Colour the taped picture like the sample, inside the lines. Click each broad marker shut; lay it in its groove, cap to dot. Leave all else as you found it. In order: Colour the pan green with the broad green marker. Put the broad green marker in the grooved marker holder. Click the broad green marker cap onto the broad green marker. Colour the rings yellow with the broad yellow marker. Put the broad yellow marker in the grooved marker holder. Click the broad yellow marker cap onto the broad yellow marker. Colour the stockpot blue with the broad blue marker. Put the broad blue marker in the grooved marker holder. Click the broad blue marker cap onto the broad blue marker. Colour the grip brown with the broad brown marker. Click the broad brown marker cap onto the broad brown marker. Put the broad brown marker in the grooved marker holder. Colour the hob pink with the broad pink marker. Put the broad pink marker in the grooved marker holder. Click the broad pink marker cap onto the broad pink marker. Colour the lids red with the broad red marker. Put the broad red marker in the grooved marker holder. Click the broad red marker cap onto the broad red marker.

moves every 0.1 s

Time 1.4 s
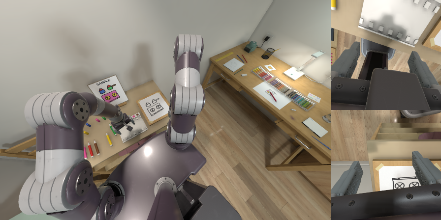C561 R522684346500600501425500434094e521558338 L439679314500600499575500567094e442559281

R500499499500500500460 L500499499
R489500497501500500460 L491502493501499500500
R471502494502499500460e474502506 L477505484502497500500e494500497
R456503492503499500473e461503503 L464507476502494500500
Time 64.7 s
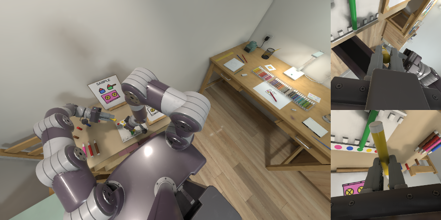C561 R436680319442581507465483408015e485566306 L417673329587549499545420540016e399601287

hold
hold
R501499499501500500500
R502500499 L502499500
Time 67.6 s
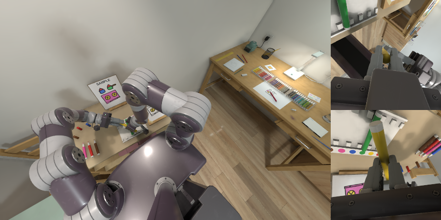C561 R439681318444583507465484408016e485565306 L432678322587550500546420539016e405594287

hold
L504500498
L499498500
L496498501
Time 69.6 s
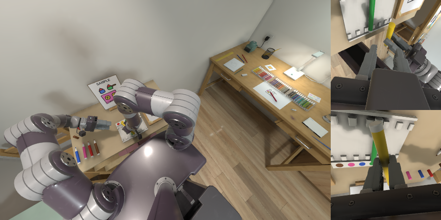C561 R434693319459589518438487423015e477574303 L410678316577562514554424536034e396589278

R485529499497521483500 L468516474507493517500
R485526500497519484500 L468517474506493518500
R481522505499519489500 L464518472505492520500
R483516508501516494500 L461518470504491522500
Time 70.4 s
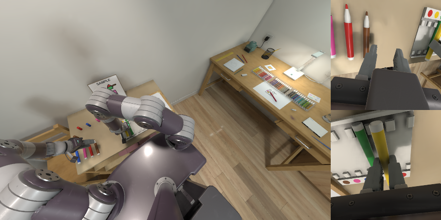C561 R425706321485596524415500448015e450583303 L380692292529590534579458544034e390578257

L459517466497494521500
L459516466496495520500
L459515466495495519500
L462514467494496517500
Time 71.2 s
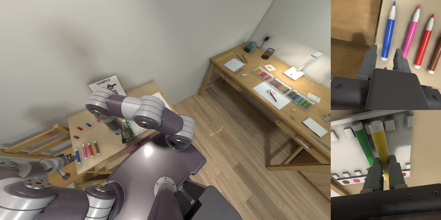C561 R425706322485596524415500448015e451583303 L351704268484596525583499555034e389585245

hold
hold
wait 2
L501499501
hold
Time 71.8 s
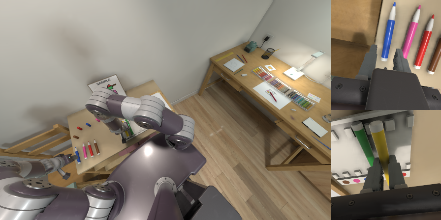C561 R425706321485596524415500448015e451583303 L351704269484596525583500555034e389586245

hold
hold
R499507502
R498514504499500500500
R498514504
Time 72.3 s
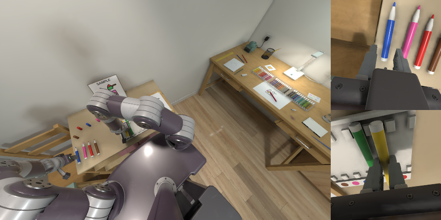C561 R424709322485596524415500448015e449586304 L351704269484596525583500555034e389586245

R500511502
R501509500
R502508499 L502498500
R501505500
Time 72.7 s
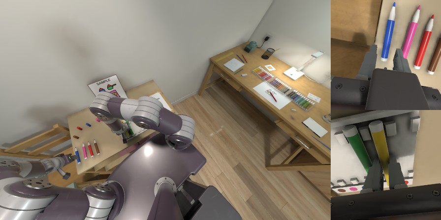C561 R424713323485596524415500448016e449590305 L351704269484596525583500555034e389586245

hold
R501502500
hold
R501501500501500500510
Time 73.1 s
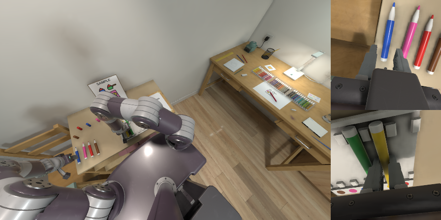C561 R424714323486596523415500448016e449591305 L351704269484596525583500555034e389586245

R501501500501500500507
hold
hold
R501498500
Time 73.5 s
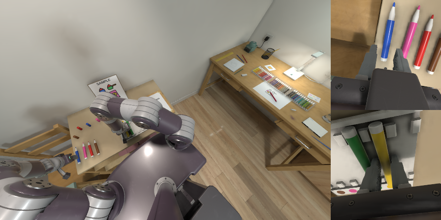C561 R424714323486596523415500448022e448591305 L351704269484596525583500555034e389585245

R501489500
R500479500501500501500
R491474501503497502500
R479473501506493504500
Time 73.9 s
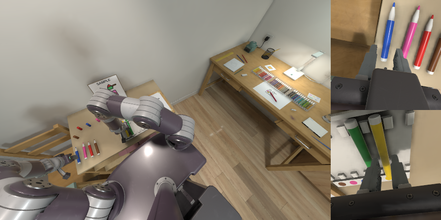C561 R422707323484595525416500446023e449585304 L351704269484596525583500555034e389585245

R464479499509489508500
R451486498512487511500
R445492500514487510500
R444496504515488508500
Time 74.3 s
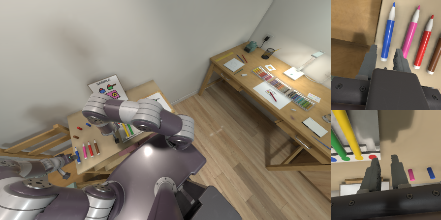C561 R402700323467587536426500432023e448585298 L351704269484596525583500555034e389585245

R445499508510490505500
R447500510505492502500
R452501510499493502500
R460502507496494503500
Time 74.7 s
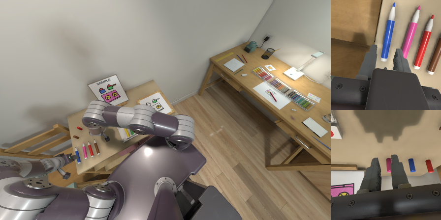C561 R380700326459583539435504424023e443595298 L351704269484596525583500555034e389585245

R476500503496496503500
hold
R499498500
hold
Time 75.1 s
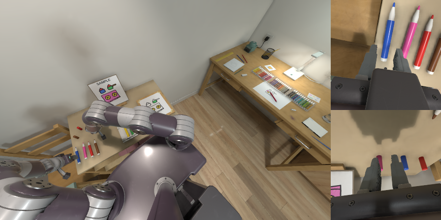C561 R374700327456583534438500422023e442598300 L351704269484596525583500555034e389585245

hold
hold
hold
R503500501
hold
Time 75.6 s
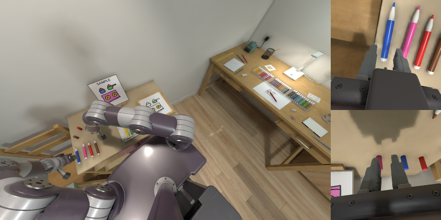C561 R374701327456583534438499422023e442598300 L351704269484596525583499555034e389585245

hold
hold
L497508509
L492517518
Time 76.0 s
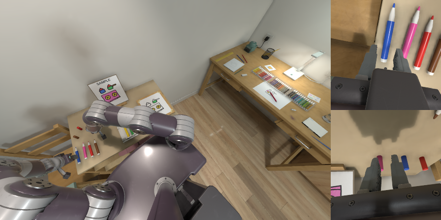C561 R374701328456583534438499422023e442598301 L350705270484596525583500555034e388587246

L491521520
L492520517
L494517512500500501500
L497513507
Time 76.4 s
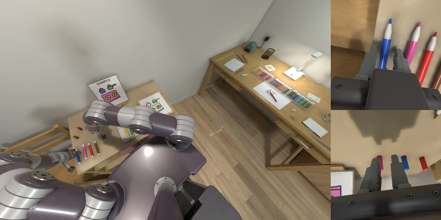C561 R374701327456583534438499422023e442598300 L347714277485596524583500555034e385596251

L499507503
hold
hold
L501500500500500500466
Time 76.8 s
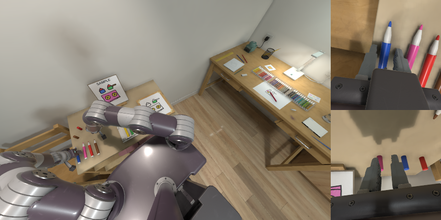C561 R374701328456583534438499422023e442598300 L346716278484596525584500555034e384598252

Le502502499
hold
hold
L500500500
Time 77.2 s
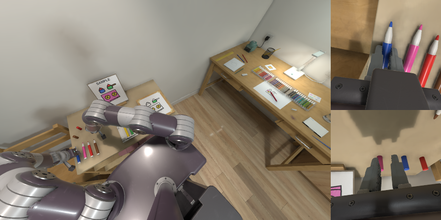C561 R374700328456583534438499422023e442597300 L346715278485596525584499555015e384597252

hold
hold
R515490509500503500500 L502488501499498502500
R530481518501505500500 L504475504498496504500
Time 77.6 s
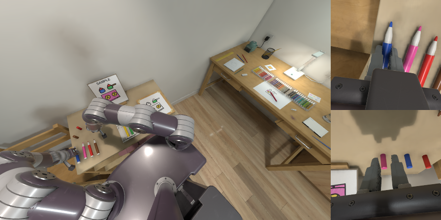C561 R378697330457583536436500423023e443595301 L347712279482596523582501557015e386596252

R540476522500506500500 L511462510497490509500
R544475524500507500500 L519456515496484515500
R546474525500508499500 L523454517497480519500
R546474526500509499500e510482508 L524455519500479520500e555480511
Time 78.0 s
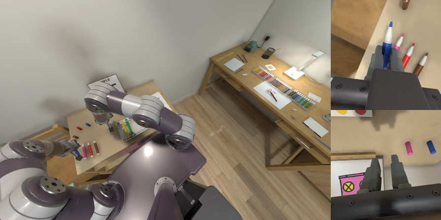C561 R394687340461583540428500430023e450580306 L353694285456589512564521574015e404583256

R544474525500510500500 L524458521503480518500
R544474525500510500500 L526462524506480516500
R544475526500510499500 L532468528509481509500
R544475526500510499500 L536475532512482502500
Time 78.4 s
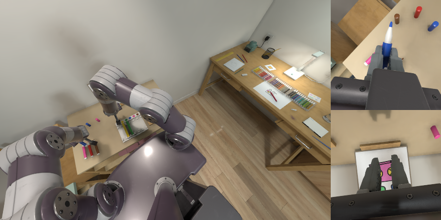C561 R412676351467583545419499441023e460568312 L365679296439579504536523591015e422576261

R545474526500511499500 L540486535513483492500
R545474526501511499500 L543495537513484483500
R544475525501512499500 L544500538511485478500
R544475524500512499500 L544501539509486476500
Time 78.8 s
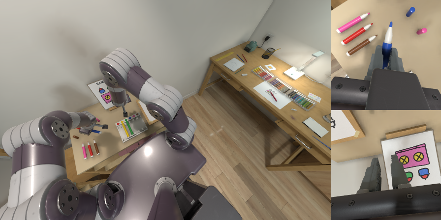C561 R428667361473583549412500453023e471557316 L380677309454588505517504598015e426570269

R544474525500512500500 L545501539506486475500
R545475525501513500500 L545501539504485475500
R545475524501514499500 L545502539502485475500
R543475523500513499500 L545502539503485476500
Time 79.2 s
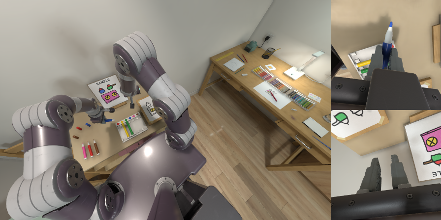C561 R449654373484583554404500472023e483548318 L401678327490599503491496600015e425569280

R539477522500512499500 L545502541507485478500
R533481518500511499500 L544503542512485480500
R520488509 L543503543518484480500
R508495502 L542503543524483479500
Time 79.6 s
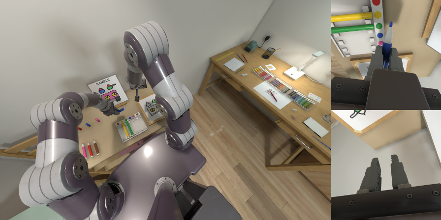C561 R460648379490583555402500483023e491543318 L420680346516596523466484593015e426574286

L538502541527484478500
L534501538528485478500
L535503537527485477500
R500500499 L537505535525484475500
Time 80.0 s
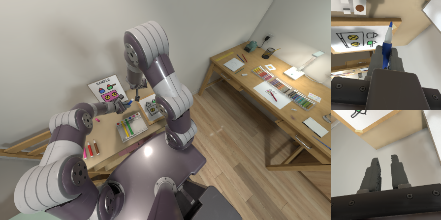C561 R460648380491583555401500483023e492542318 L434681360533576556442470575015e429585283

L539508533522483474500
L540511532518482474500
L541515529514482475500
Re500500502 L541517525510482476500e528552502
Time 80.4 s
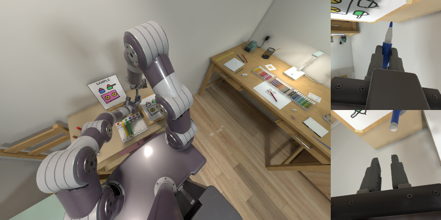C561 R460648379491583555401500483023e491543318 L451686374538544581415481550015e437607284

L537516520508484479500
L531514515506487483500
L518509507503493490500
L506504501501497496500
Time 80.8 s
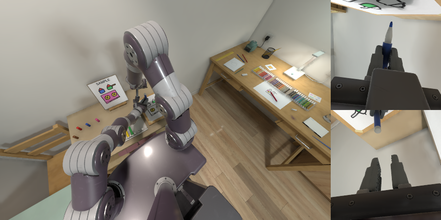C561 R460648379491583555401500483023e491543318 L464692381531529591405499532015e446622284

hold
hold
hold
hold
R499498498 L499499498
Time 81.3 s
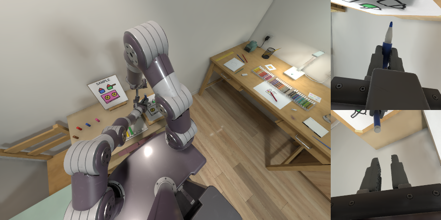C561 R460648379491583555401500483023e491543318 L464693381530529591405500532015e447623284

L499499497
hold
R499499498
hold
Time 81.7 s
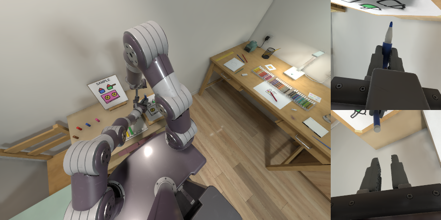C561 R460648379491583555401500483023e491543318 L464693381530529591405500532015e447622284

hold
L502509497
L504518496
L503516496
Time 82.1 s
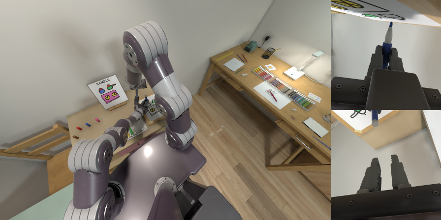C561 R460648379491583555401500483023e491543318 L465698380530529591405500532015e447626284

L501507498
L498502497
L497501495
L498501495
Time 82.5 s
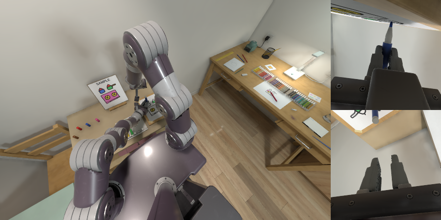C561 R460648379491583555401500483023e491543318 L464699380530528591405500532015e447628284

L500501495
L501501498
L502501500
hold
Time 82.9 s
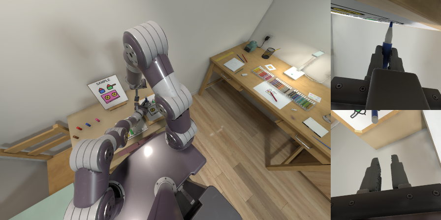C561 R460648379491583555401500483023e491543318 L465699380530528591405499532015e447628284

hold
L501501499
hold
L501501499
L504501501
L507500503
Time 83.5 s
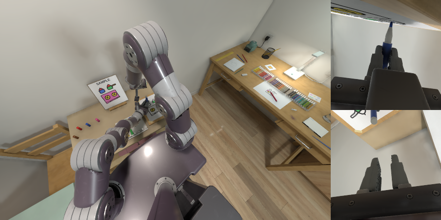C561 R460648379491583555401500483023e491543318 L466699381530529591405500532015e448628285

L509500503
L508500502
L501500501
L495500501
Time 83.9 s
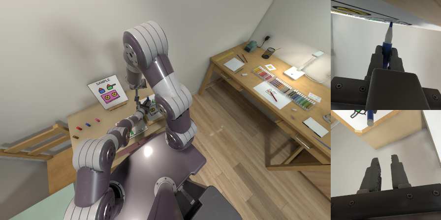C561 R460648379491583555401500483023e491543318 L467699382530529591405500532015e449628285

L491500498
L489500494
L490501492
L493501492
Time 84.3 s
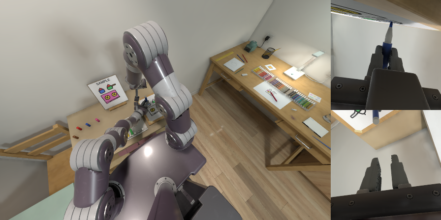C561 R460648379491583555401500483023e491543318 L464699380530528591405500532015e447628285

L498501491
L502501492
L507501497
L510500503
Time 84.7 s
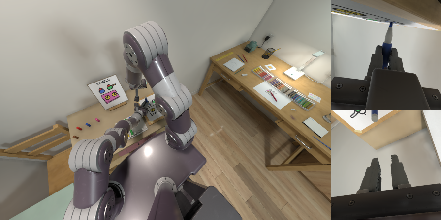C561 R460648379491583555401500483023e491543318 L465699379530528591405499532015e447627284

L511500506
L510500506
L504500506
L499500506
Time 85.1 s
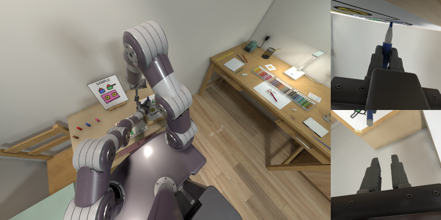C561 R460648379491583555401500483023e491543318 L468699382530529591405500532015e449628285

L495500504
R500499499 L493500501
L491500496
L489500492
